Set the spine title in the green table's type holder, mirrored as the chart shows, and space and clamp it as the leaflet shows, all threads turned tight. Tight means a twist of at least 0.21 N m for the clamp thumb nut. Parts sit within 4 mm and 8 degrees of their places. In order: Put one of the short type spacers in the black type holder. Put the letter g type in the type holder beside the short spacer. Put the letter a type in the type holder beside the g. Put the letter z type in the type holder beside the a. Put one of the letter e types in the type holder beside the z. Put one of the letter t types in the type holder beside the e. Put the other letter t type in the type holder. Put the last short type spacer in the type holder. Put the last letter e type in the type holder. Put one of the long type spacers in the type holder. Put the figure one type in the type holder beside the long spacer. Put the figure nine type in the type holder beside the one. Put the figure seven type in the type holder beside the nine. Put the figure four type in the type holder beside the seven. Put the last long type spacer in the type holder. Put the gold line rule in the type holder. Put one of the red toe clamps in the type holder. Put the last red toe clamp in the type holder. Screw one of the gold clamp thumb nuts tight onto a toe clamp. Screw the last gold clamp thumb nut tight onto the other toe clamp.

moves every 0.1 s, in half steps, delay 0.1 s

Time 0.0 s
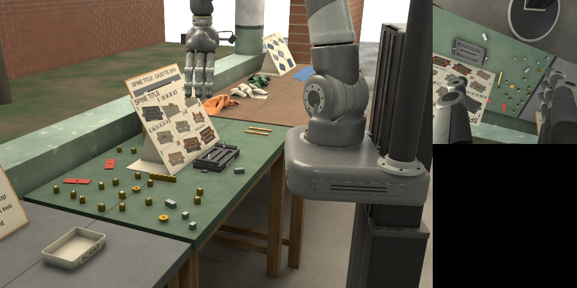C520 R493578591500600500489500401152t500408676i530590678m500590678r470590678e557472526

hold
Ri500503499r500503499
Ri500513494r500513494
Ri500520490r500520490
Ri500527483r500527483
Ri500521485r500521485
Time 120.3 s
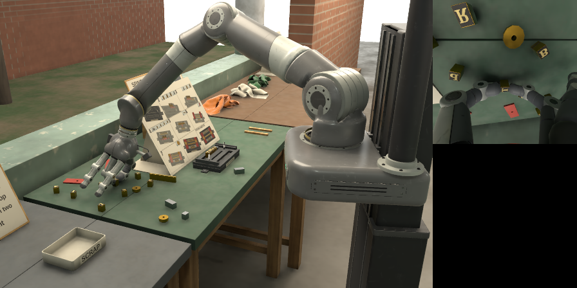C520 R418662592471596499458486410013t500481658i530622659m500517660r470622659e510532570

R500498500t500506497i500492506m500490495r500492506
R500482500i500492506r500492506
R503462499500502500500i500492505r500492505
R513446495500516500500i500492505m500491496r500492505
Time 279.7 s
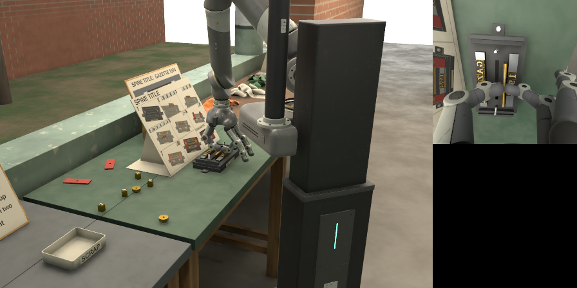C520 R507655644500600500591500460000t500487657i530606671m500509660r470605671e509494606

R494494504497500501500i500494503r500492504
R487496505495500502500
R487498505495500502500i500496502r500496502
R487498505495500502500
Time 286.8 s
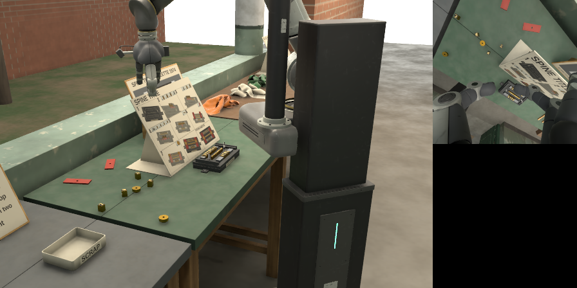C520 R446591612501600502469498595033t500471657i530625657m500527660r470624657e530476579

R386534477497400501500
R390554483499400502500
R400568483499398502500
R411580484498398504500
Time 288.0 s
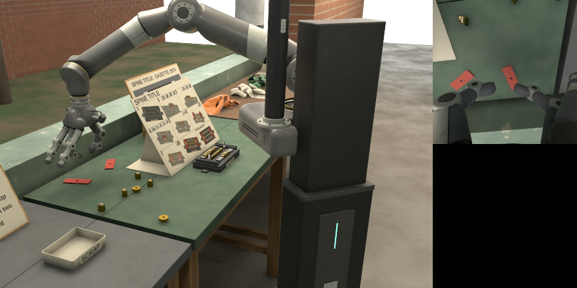C520 R392643600500600498453499412034t500470658i530625657m500527660r470624657e481527596

R467564490499446502500
R476546494499468502500
R483530499501482503500
R489520500501492503500
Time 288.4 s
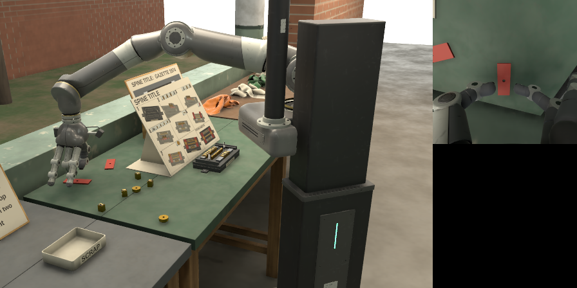C520 R385656598501600498487498401034t500470658i530625657m500527660r470624657e475546596

R496512500
R499504502499500502500
hold
hold
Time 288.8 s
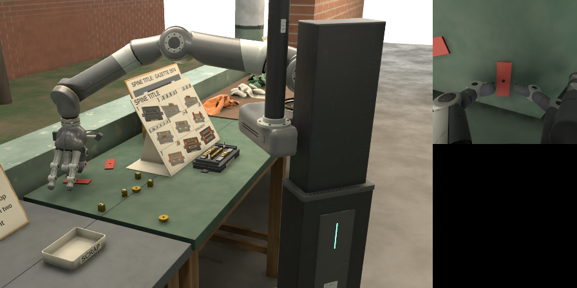C520 R384658598500600498490498401034t500470658i530625657m500527660r470624657e475549595

hold
R500514500
R500526500t500501501m500499500
R500532500
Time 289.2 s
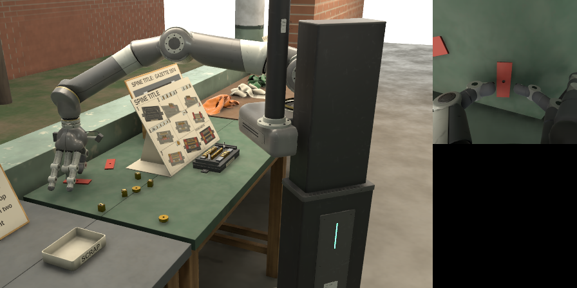C520 R384660598500600498490498401034t500470658i530625657m500527660r470624657e474550595

R499528502t500501500
R502518501
hold
hold
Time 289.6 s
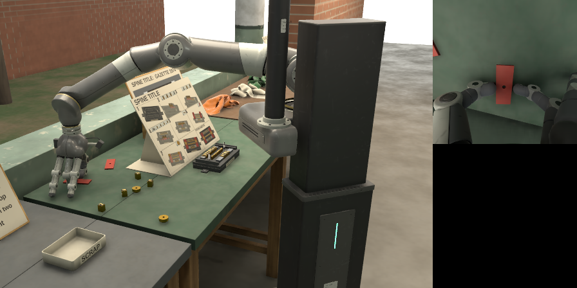C520 R384665599500600498490498401032t500471658i530625657m500526660r470624657e474554595

Rt500503500m500496500
Rt500504500m500495500
Rm500495500
R500502500t500499500m500495500
Rt500500499i500499501m500497498r500499501
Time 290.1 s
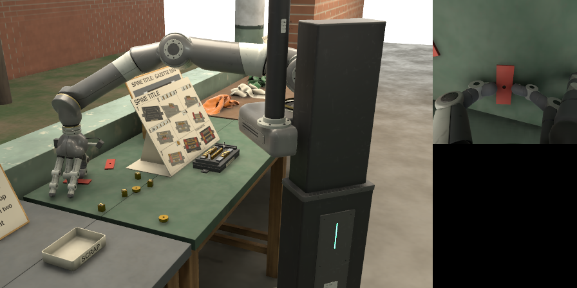C520 R384665599500600498490498401026t500473658i530625657m500522661r470624657e474554595

Rt500502499i500493506m500495497r500494505
Rm500496498r500493506
Rt500503499i500492506r500492506
Ri500492506m500496499r500492506
Ri500492506r500492506
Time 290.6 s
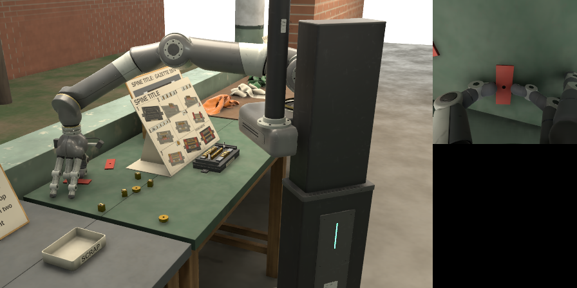C520 R384665598500600498490498401025t500473657i530618663m500521659r470618662e474554595

Rt500503499i500492505r500492505
Rt500504499i500492505m500496499r500492505
R501500503i500492505r500492505
R501496503i500492505r500492505
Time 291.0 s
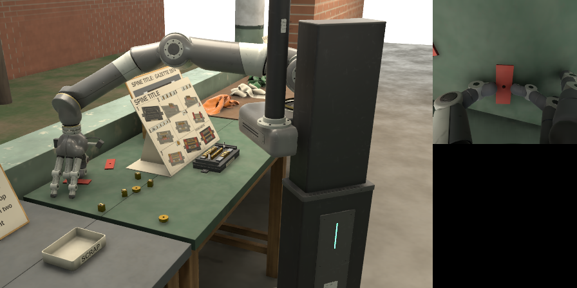C520 R384665598499600497490497401024t500473657i530613666m500521660r470612666e474554596

R501480503
R502462501i500492505m500494498r500492505
R508444497503504499500i500493504r500493504
R518438495503512499500
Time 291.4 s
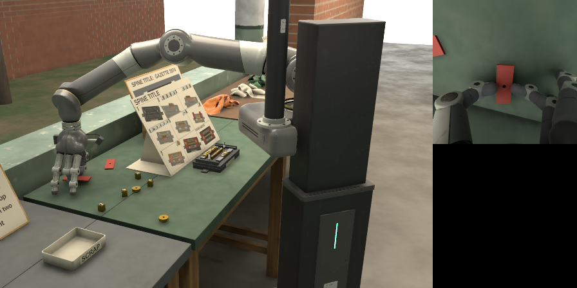C520 R384660599500600498490498401024t500474658i530605671m500521660r470605671e474550596

R542454490500528500500
R567478485500544500500
R580490482501552498500e532410487
R588490477499560497500e535412478
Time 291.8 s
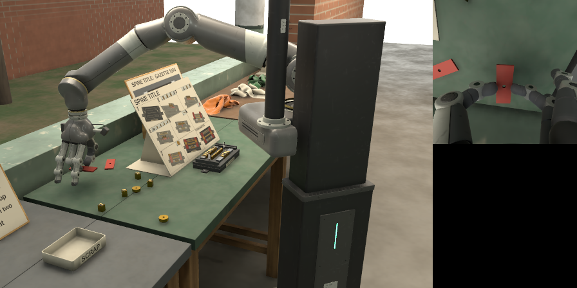C520 R393651596499600499469498405024t500474658i530601673m500521661r470600674e479532596

R601490474498568499500
R611488474500576500500
R617488472501580498500
R619488471499580497500
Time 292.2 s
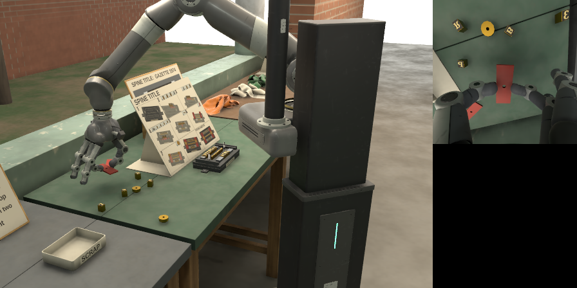C520 R415649591498600499426498433024t500474658i530600674m500521661r470600674e488512591

R619486471499580497500
R619480471499580497500
R617474470499580497500
R613466470499578497500
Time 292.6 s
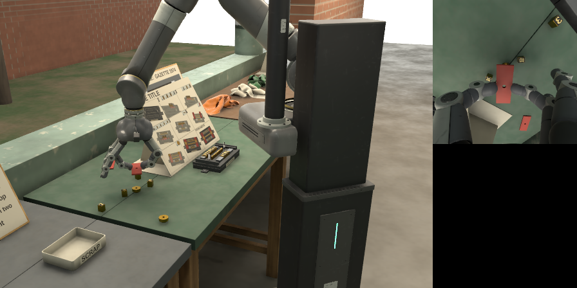C520 R441646585497600500401497490024t500474658i530600674m500521661r470600674e500496580

R612460472499576497500
R610462497501576498500
R607470529502578496500
R592484564499574497500
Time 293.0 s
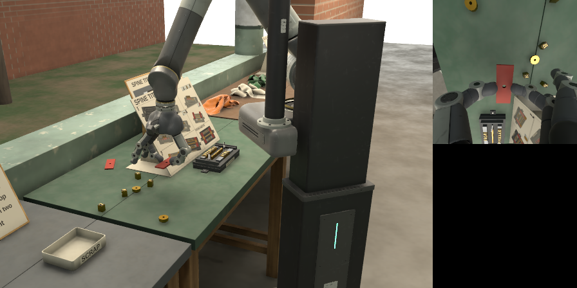C520 R466638580497600501413497548024t500474658i530600674m500521661r470600674e517483572

R575496589499566497500
R560506604499556497500
R550512611499550497500e493506543
R549514615501548498500
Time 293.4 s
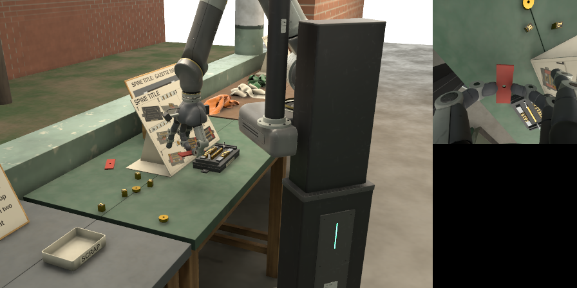C520 R484636598498600501448498586024t500474658i530600674m500521661r470600674e524479578

R545514613503548499500
R548514612501548498500
R547514614500548500500
R547514614502548501500
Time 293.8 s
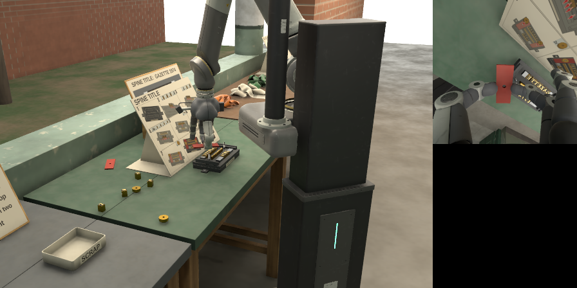C520 R494640623500600501484499599024t500474658i530600674m500521661r470600674e522481589

R548514612503548499500
R545514602503546499500
R539512591502540501500
R530512572502530501500
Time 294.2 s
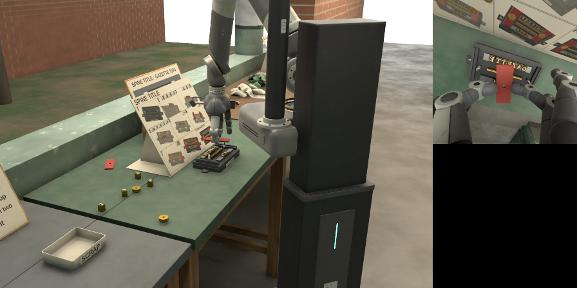C520 R505643648501600501521498598024t500474658i530600674m500521661r470600674e520486604

R522512551500522500500
R513512530501514498500
R507512518503508499500
R504514511502504501500
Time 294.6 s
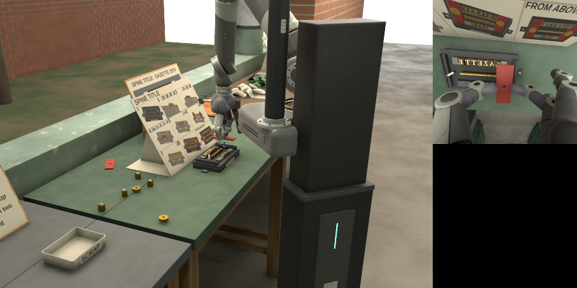C520 R510646660501600501538499592024t500474658i530600674m500521661r470600674e518491612

R502512505
R501508503
hold
hold
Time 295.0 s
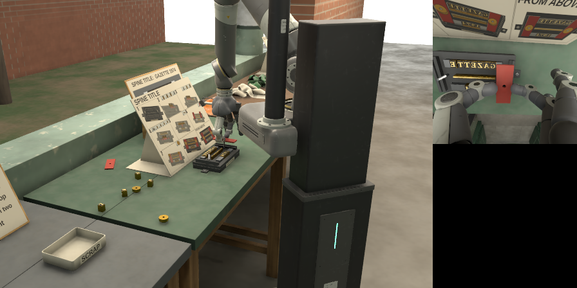C520 R511649662501600501540498592024t500474658i530600674m500521661r470600674e518492614

hold
hold
R496506498501502498500
R496512498502502496500
R498514499502500496500
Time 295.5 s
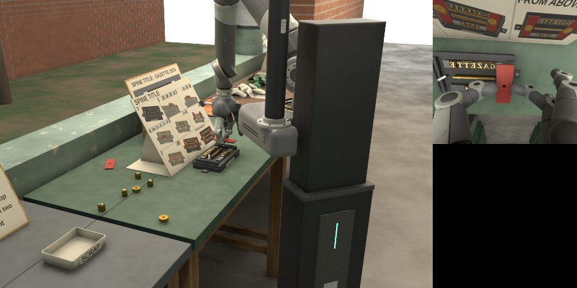C520 R510649662501600502541498591024t500474658i530600674m500521661r470600674e517493614

R500516500
R500518500
R501518498
R501510498
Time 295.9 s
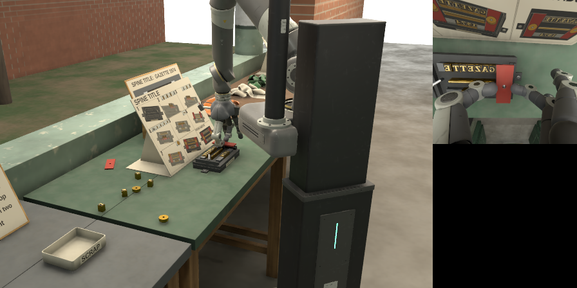C520 R510653662503600502541497591024t500474658i530600674m500521661r470600674e514496616

hold
hold
R500500500
Rt500503499m500495497
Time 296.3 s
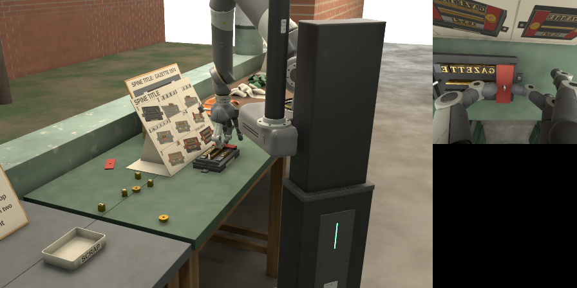C520 R510654661503600503541496591024t500474658i530600674m500521661r470600674e514496617

Rt500501500m500498499
R500500500t500499500m500501500
Rt500498500m500503500
Rt500495500i500503498m500506500r500503498
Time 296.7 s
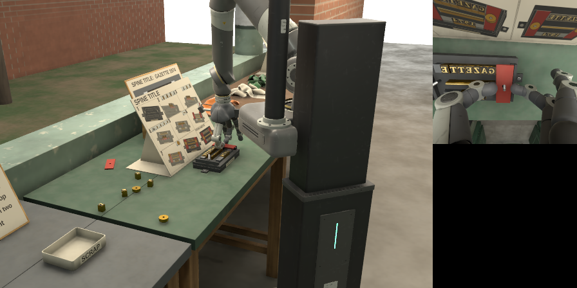C520 R510655661503600503541497591024t500474658i530600674m500521661r470600674e514497617

Rt500498500i500513492r500513492
Ri500516490r500516490
Ri500514490r500514491
Ri500511492r500511492
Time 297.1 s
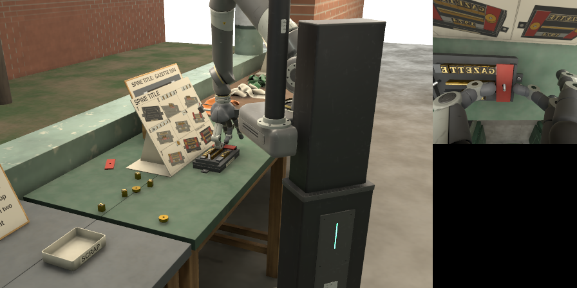C520 R510655661503600503541497591032t500471658i530611667m500526661r470611667e514497617

Ri500508493r500509493
R500496500i500506496
R500480500
R501462498500496500500t500499500
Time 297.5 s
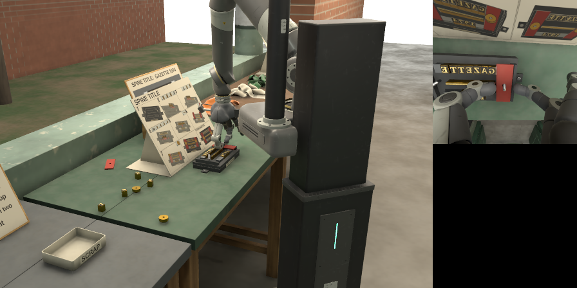C520 R510654662503600503541496591032t500471658i530623658m500527661r470623658e514496617

R497440497500480500500r500501499
R491418496498460499500t500498500m500502499
R486400492498434499500
R483388488500414500500t500497500m500503500
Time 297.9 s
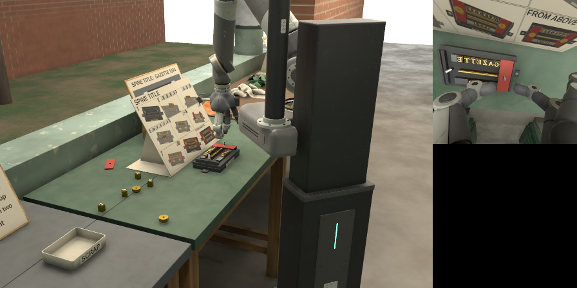C520 R509641661502600503526497597034t500470658i530624657m500527660r470624657e520488608

R483382488500406500500t500498500
R481382489498404499500t500497500m500503500
R472384488497404497500
R461390485497404497500t500498500m500502500
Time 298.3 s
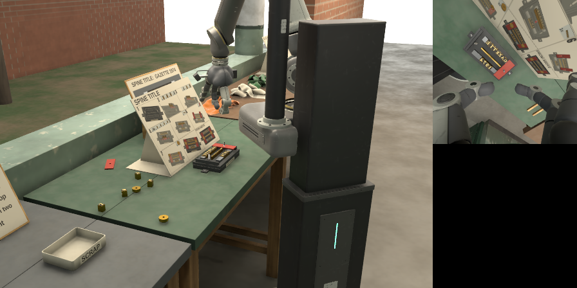C520 R505616658499600504458496590039t500468658i530624657m500530660r470625657e539475596

R438406478499408497500
R417424471498416499500t500499500
R398448465498428499500
R388470461498442499500e456510501
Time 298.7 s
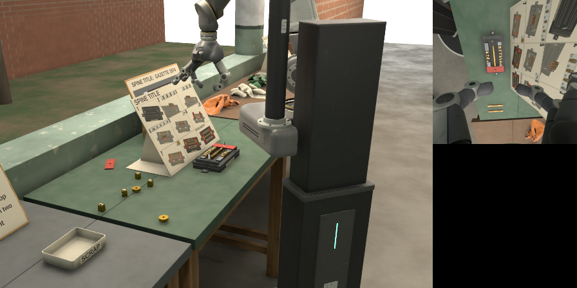C520 R492595653498600502409497542042t500466658i530624657m500532660r470625657e549471590

R385486459498452499500
R384494461498456499500
R386498462498460499500
R386498462500460500500
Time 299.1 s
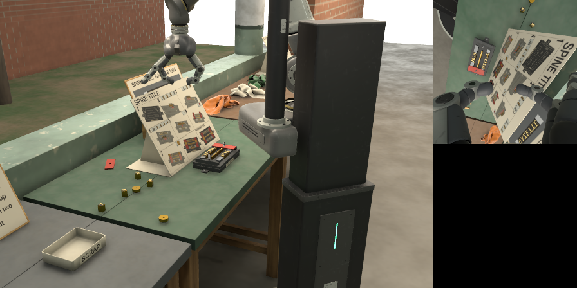C520 R467590645498600501400498503043t500466658i530624657m500532660r470625657e538474591

R385498459499460502500
R385498459499460502500
R386500462499460502500
R388504463499462502500
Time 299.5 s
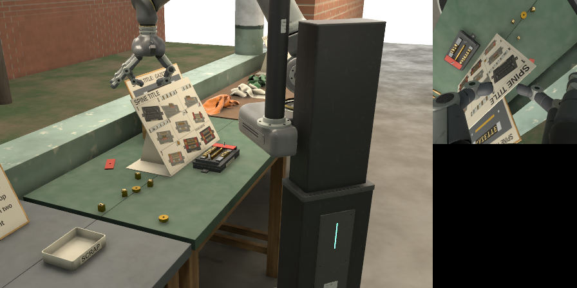C520 R442590636499600500404499472043t500466658i530624657m500532660r470625657e523482594

R391518466501462503500e426554505
R395536470501464503500e423562506
R410566481499470502500e426568514
R431592494499478502500
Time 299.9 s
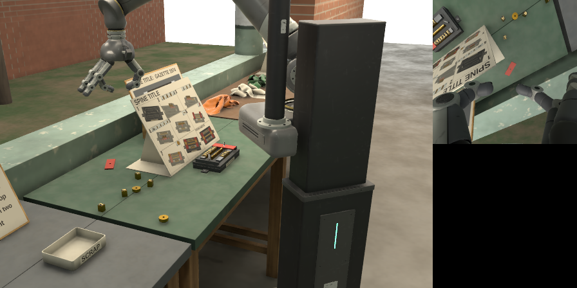C520 R417594628500600499416499445043t500466658i530624657m500532660r470625657e506494596

R457608508501486503500
R477614514
R489618519500498504500
R495620522
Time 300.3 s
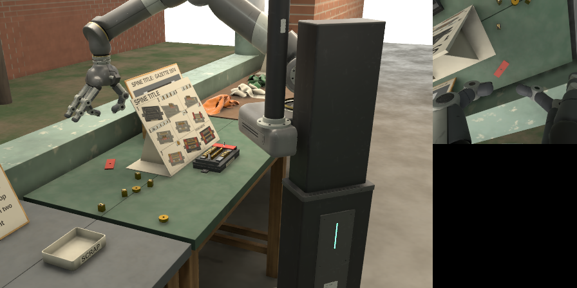C520 R406616628500600499424499435043t500466658i530624657m500532660r470625657e493509600

R499618523
R499612522
R498596519
R497576516
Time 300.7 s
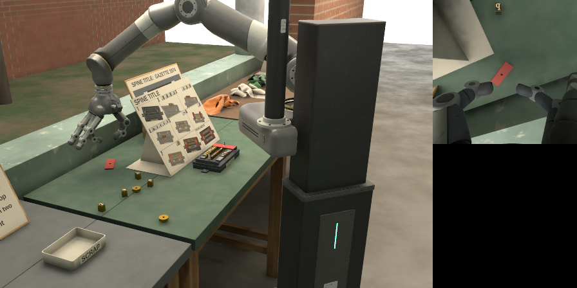C520 R405642632500600499424499435043t500466658i530624657m500532660r470625657e486524605

R499554513
R498538510
R496526509
R497520507
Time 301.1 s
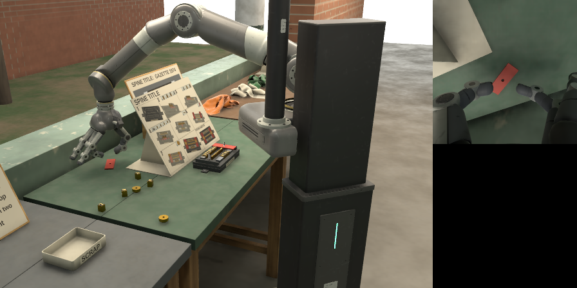C520 R404655635499600499424498435043t500466658i530624657m500532660r470625657e483533608

R500510504
hold
hold
hold
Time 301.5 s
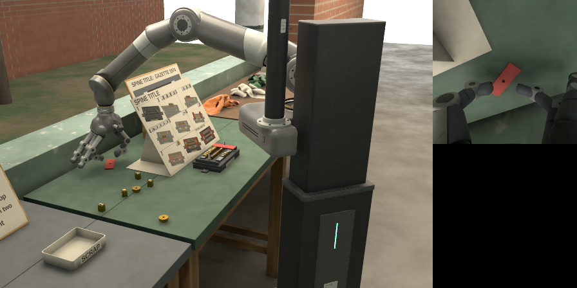C520 R403658636498600499424498435043t500466658i530624657m500532660r470625657e482535609

hold
R500514500
R499526502
R499532502
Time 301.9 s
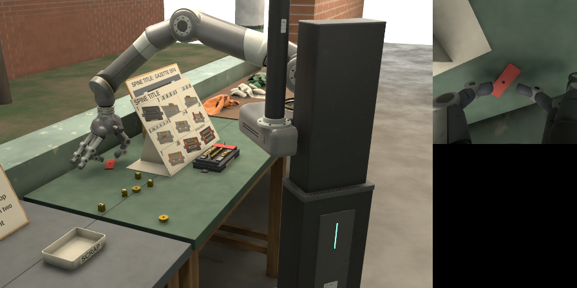C520 R403660636499600499424498435043t500466658i530624657m500532660r470625657e482536609

R499528502
R502518501
Rt500504501m500496500
Rt500504502m500495500
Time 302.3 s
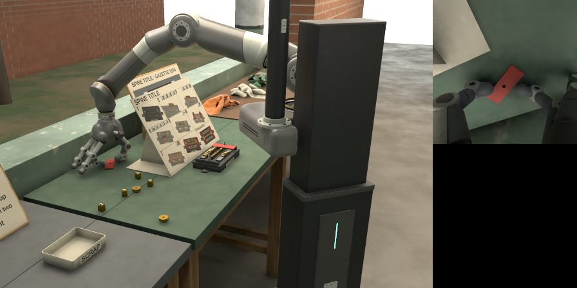C520 R403664636498600499424498435042t500467656i530624657m500532660r470625657e481539609

Rt500504502m500495500
Rm500495500
Rt500502502m500500499
Rm500501499
Rt500498501m500497499r500499501
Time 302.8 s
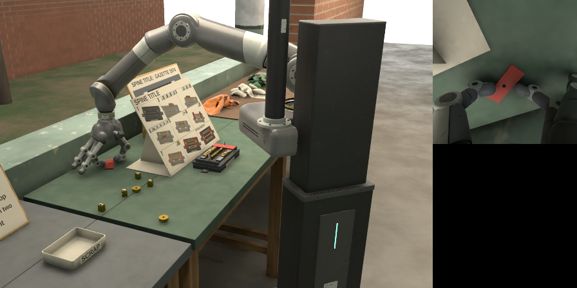C520 R403664637498600500424499435033t500472657i530624657m500528660r470625657e481539609

Rt500499500i500495504m500493498r500494505
Ri500493506r500493506
Ri500492506r500492506
Rt500501501i500492506m500495498r500492506
Ri500492506r500492506
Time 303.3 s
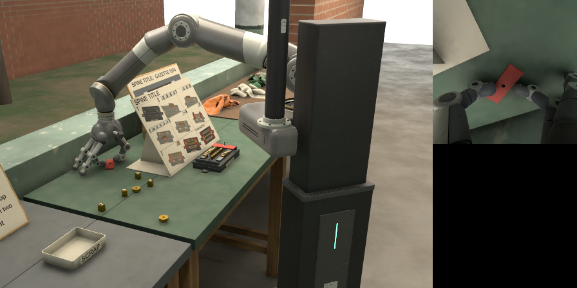C520 R403664636498600499424498435030t500472656i530618663m500525659r470618663e481540609

Ri500492505m500495499r500492505
Rt500501501i500492505r500492505
R503504499499494497500i500492505r500492505
R503504499501484498500t500502501i500492505m500495499r500492505
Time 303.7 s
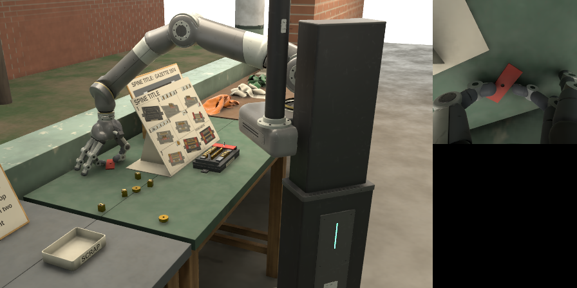C520 R403664636498600499424498435028t500472656i530611667m500524660r470611668e481539609

R502504496501466498500t500503500i500492505r500492505e501502498
R502504494501450498500t500503500i500492505m500497499r500492504
R502506494502446496500t500503500i500493504m500497499
R502506494503452497500r500495503
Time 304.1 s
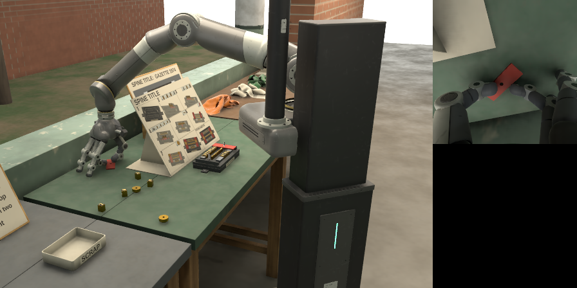C520 R402664636497600498441497419021t500474657i530606670m500519659r470605671e482539611

R503508497503468497500t500503500m500498500
R503508497m500498500
Rt500503500m500498500
R500500500500500500500i500495502m500497500
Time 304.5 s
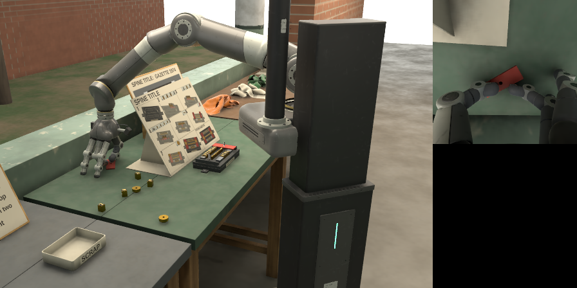C520 R402663635498600497461496408016t500477657i530605671m500516658r470603672e482540613

Rt500502500
Rt500502499m500498500r500498501
Rt500503499m500498500
Rm500498500
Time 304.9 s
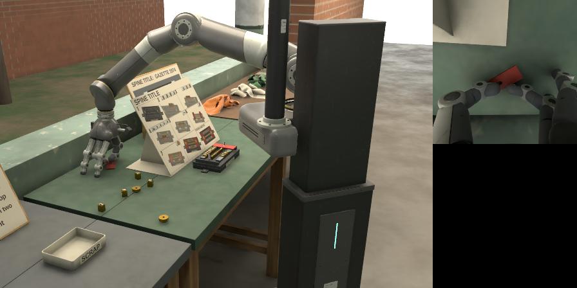C520 R402663635497600496460495408011t500479657i530601673m500513658r470601673e483540613

Rt500502500i500499501m500498500
Rt500502500m500498500
Rt500502500m500498500
Rt500502500m500498500
Rt500502500m500498500
Rt500503500m500498500
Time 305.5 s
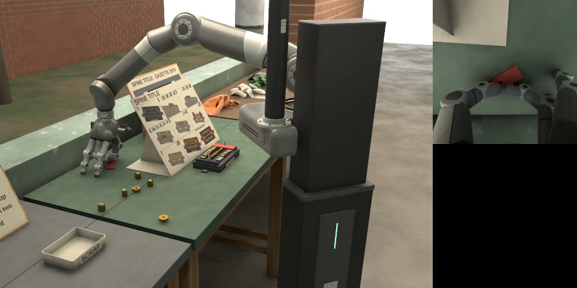C520 R402663635497600496460495408003t500483657i530601673m500509658r470601673e483540613

Rm500498500
Rt500502500m500498500
Rt500502500m500498500
Rt500502500m500498500
Rt500502500
Rt500502499m500498499
R502500501m500498499r500499500
R502494501t500498500i500505497m500503500r500505497
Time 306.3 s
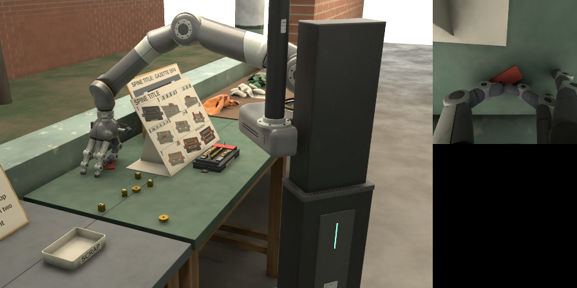C520 R402663635497600496460495408000t500486657i530601673m500507658r470601673e483540613

R502488501503502499500t500497501i500511493m500506501r500512493
R502486496501512498500t500488502i500520487m500516502r500516490
R503488493501522498500t500481502i500518487m500522501r500516489
R508496491500534496500t500483502i500512491r500513490
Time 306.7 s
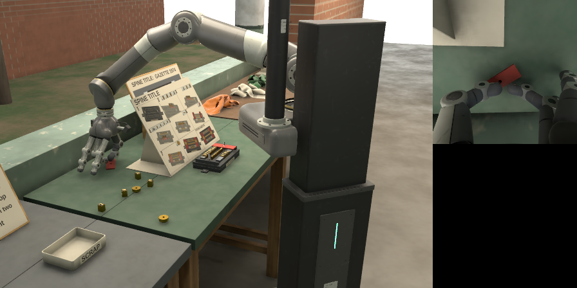C520 R402661635498600497455496411015t500480658i530618663m500518660r470615665e483538612

R509500489501542494500m500510500
R507500488501546494500i500505496
R507500488498544495500t500498500i500503497
R507500490497538497500t500499499i500501499
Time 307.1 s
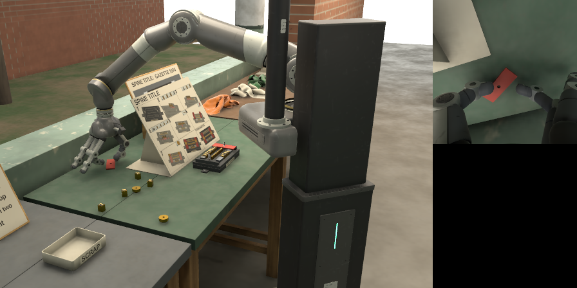C520 R404661632501600497428498430042t500466659i530624657m500531660r470624658e482537608

R507500494499528497500t500500499
R504500495499516497500
hold
R500500500500502500500
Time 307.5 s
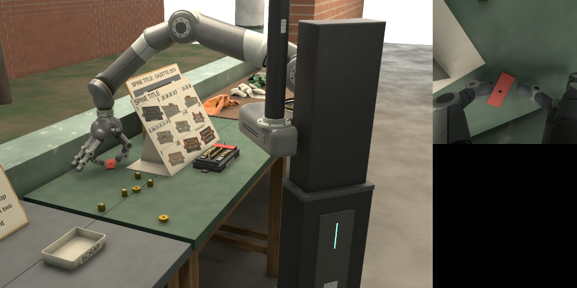C520 R405661631502600495417499445042t500466658i530625657m500531660r470624657e481536607

hold
hold
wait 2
R501506498
R501514498
